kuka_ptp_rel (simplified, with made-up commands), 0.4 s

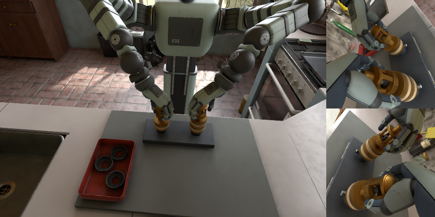R joints 132 27 38 106 13 -18 -68, 503 -69 122, 0 0 -100, 43 90 0, 34, tips 12 16 105, 18 63 105, 3 61 105, -11 56 102. L joints 122 36 61 105 35 -17 -75, 499 65 141, 0 0 -100, -43 90 0, 54, tips 13 -6 105, 18 -72 105, 3 -73 105, -11 -73 102. Torso joints 781. Base. Camera 994 -29 610, -73 -5 -69, -8 100 1

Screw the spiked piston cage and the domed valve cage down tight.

R: PTP_REL {A1 -0.33, A2 0.03, A3 -0.18, A4 0.10, A5 -0.20, A6 0.37, A7 -0.22}
R: GRIP(18.7)
R: SET_thumb({thumb_x 0.2, thumb_y 1.9, thumb_z -1.0})
R: SET_index({index_x 0.6, index_y -1.4, index_z -0.1})
L: GRIP(39.8)
L: SET_thumb({thumb_x 0.0, thumb_y -9.0, thumb_z 0.0})
L: SET_index({index_x 0.1, index_y 6.2, index_z -0.2})
L: SET_middle({middle_x 0.0, middle_y 9.0, middle_z 0.0})
L: SET_ring({ring_x 0.0, ring_y 8.9, ring_z 0.0})
